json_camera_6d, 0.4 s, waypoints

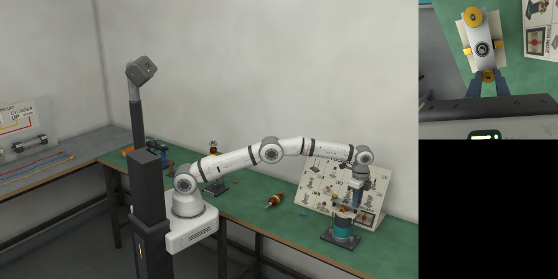R 638 271 1605, 3 93 38, 73 -28 62, 24. Base. Camera 1899, -3 -92 -38
{"arm": {"position": [0.638, 0.271, 1.605], "rotation": [-0.678, -0.257, 0.689, 0.734, -0.280, 0.619], "gripper": 0.024}, "base": [0.000, 0.000, 0.000]}

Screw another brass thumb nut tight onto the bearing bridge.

{"arm": {"position": [0.637, 0.271, 1.605], "rotation": [0.170, -0.384, 0.907, 0.985, 0.039, -0.168], "gripper": 0.000}, "base": [0.000, 0.000, 0.000]}
